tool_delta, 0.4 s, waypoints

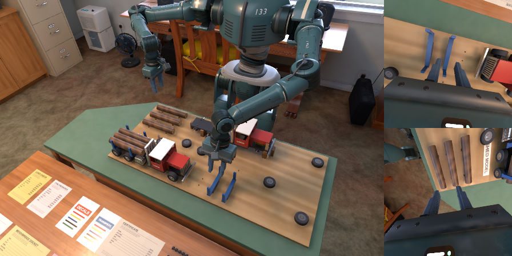R -196 658 960, 0 100 0, -49 0 -87, 40. L 40 747 548, -10 98 -18, -88 0 48, 32. Base. Camera 845, -4 69 72, 100 6 0

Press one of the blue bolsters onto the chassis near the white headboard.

R500500500 L499501569500500501500
